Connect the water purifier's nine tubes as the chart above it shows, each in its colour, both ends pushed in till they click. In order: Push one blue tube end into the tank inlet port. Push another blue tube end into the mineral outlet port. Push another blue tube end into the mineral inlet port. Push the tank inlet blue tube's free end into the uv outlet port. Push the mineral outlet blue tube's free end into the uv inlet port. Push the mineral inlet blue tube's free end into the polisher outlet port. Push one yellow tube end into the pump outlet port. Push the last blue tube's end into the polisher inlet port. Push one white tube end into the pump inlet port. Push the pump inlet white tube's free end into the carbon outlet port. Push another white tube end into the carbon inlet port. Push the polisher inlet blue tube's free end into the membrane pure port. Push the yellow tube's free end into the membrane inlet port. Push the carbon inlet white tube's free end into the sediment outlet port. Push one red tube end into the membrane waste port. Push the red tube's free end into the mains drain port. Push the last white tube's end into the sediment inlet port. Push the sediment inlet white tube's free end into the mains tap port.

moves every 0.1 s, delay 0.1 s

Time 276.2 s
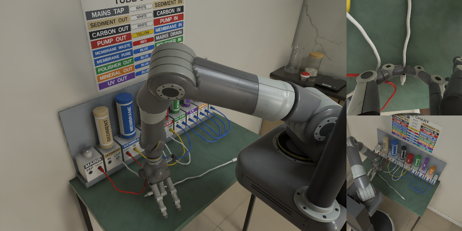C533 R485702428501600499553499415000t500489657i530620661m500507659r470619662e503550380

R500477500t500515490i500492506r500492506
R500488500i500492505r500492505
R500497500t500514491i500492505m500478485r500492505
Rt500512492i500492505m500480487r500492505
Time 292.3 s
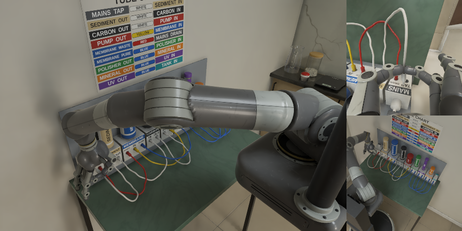C533 R432681428508598515431517429000t500488659i530595676m500509660r470594677e501563369

R489520509501500502500
R494512507
R497506503
hold
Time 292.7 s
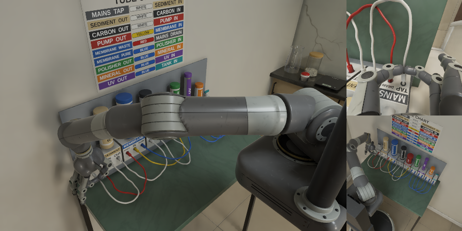C533 R427689431507598517431517429000t500488659i530595676m500509660r470594677e498575374

hold
hold
hold
hold
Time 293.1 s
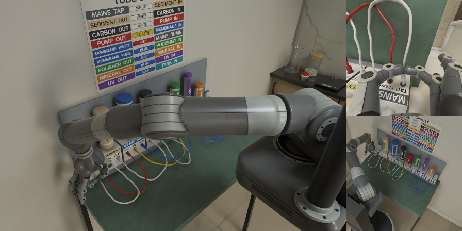C533 R427689431507598517431517429000t500488659i530595676m500509660r470594677e498576374

R498503504
R497505507
R497505506
R497503504
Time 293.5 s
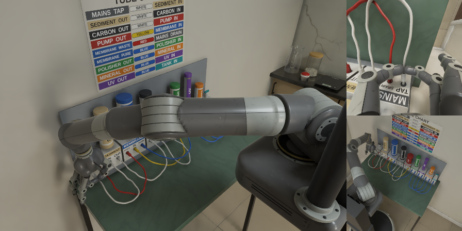C533 R426691433507598517431517429000t500488659i530595676m500509660r470594677e497577376

R498502502
R499502502
R498501502
R496499503
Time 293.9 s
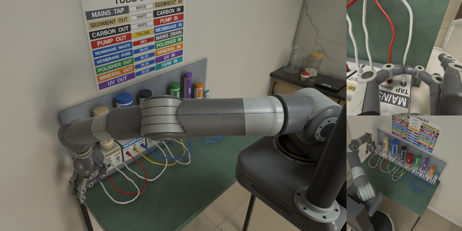C533 R425692434507598517431517429000t500488659i530595676m500509660r470594677e497579378

R496497502501500500500
R496497502
R496497502
hold
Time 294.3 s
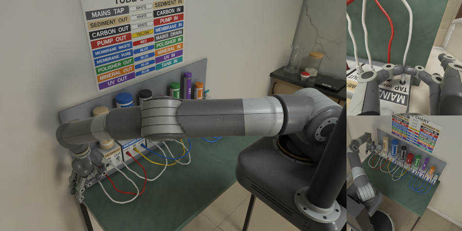C533 R424691434507598518431518430000t500488659i530595676m500509660r470594677e497580379

hold
R499499502
hold
R497499504501498501500
R496498506502496502500
R495498507502496503500
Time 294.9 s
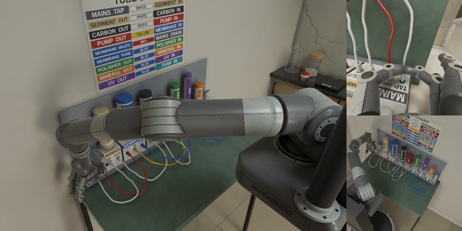C533 R423691435506598519433518428000t500488659i530595676m500509659r470594677e497580378

R494497509502496503500
R494497510
R493497510t500516489i500501500m500478486r500501499
R495499508t500513491i500503499m500482489r500503498
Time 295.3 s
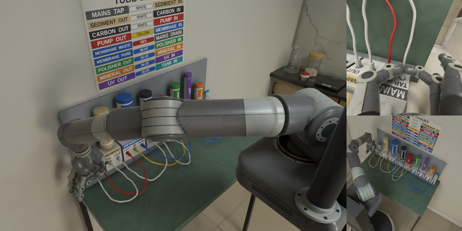C533 R422691436503598520435517426000t500488659i530595676m500509659r470594676e497580378

R496499507501500501500t500511493i500505498m500485492r500506497
R498499504t500509494i500507496m500488494r500508496
R499500501t500507496i500509495m500492496r500510495
R500501499t500505497i500511494m500495498r500511494
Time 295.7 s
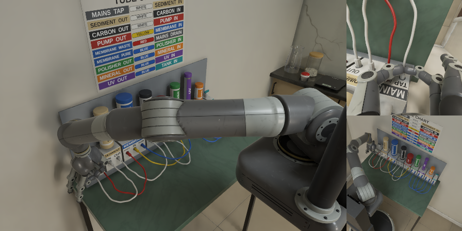C533 R422691436502598521435517426000t500488659i530601673m500509660r470601673e497579377

R501500499i500510494m500494497r500510494
R501500500t500506496i500507495m500493497r500507496
Rm500492496
Rt500507495
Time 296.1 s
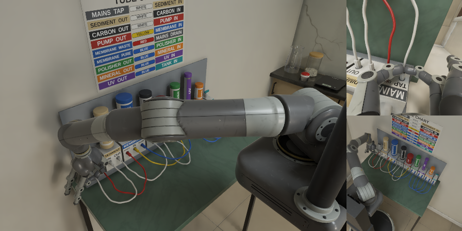C533 R422691435502598521435517426000t500488659i530612667m500509660r470613666e497579376

Ri500501500m500491495
R500500500t500508495
R501500500t500504496i500502499m500495497r500502498
Rt500498498i500507494m500502499r500508494
Rt500494498i500511491m500507500r500511491
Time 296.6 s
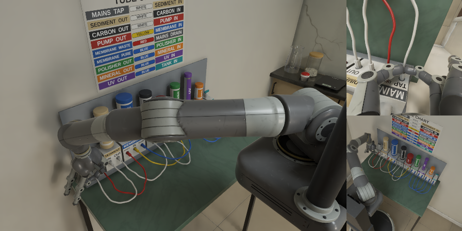C533 R422691435502598521435517426000t500488659i530614666m500509660r470613666e497579376

Rt500493499m500508501r500509492
hold
hold
Rt500499500m500501500
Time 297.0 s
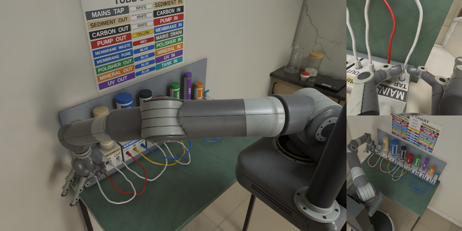C533 R423691435502598521435517426011t500482658i530624658m500516660r470623658e497579376

Rr500501500
hold
R501499499
R501498498
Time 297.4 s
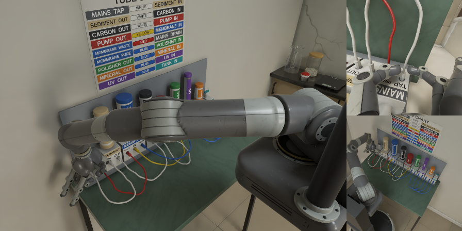C533 R423691435502598521435517426013t500481658i530624657m500517660r470626656e497579376

R503495496t500499500
R508485490
R514474482499501500500t500496500m500504500
R523462478497503500500t500487501m500512500
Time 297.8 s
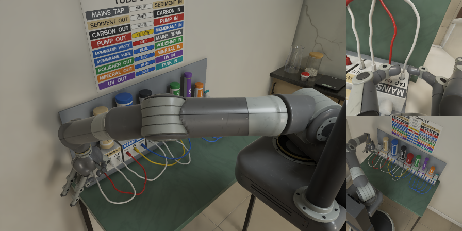C533 R425686432502598521435517426014t500480658i530624657m500517660r470625657e498575372

R533456478494504500500t500482503m500520505
R539453480491505501500t500481511m500525518
R540455483490506501500t500482517
R535462486491505500500
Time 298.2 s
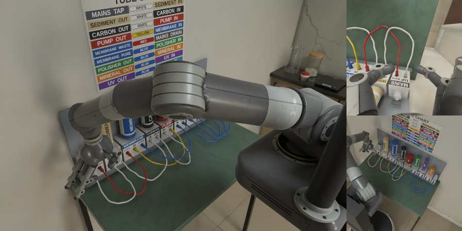C533 R439667422500599511430508429056t500462664i530624657m500541672r470625657e506553362

R527471489492504499500
R520479493494503499500
R514485495496502499500
R507491498t500500499
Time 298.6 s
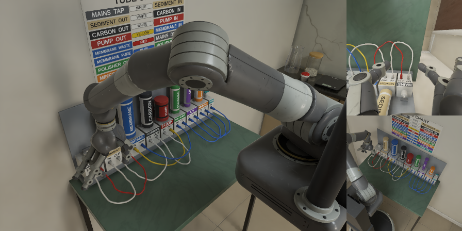C533 R450655417499600501427500432071t500452677i530624657m500546678r470625657e515536362

R502497500
hold
hold
hold
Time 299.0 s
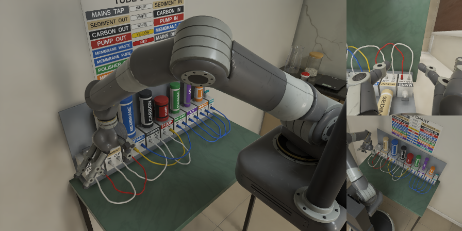C533 R451654417500600500426500432071t500452676i530624657m500546678r470625657e516534362

hold
hold
hold
hold
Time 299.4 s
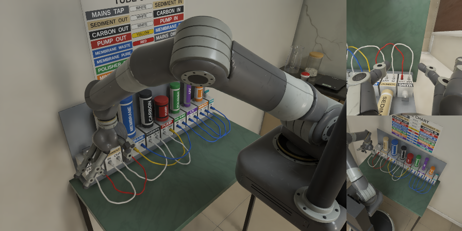C533 R452654417500600500426500432071t500452676i530624657m500546678r470625657e516534362

hold
hold
hold
hold
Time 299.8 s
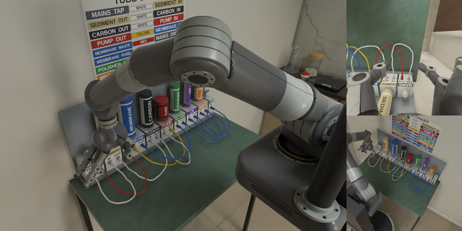C533 R452654417500600500426500432071t500452676i530624657m500546678r470625657e516534362

done
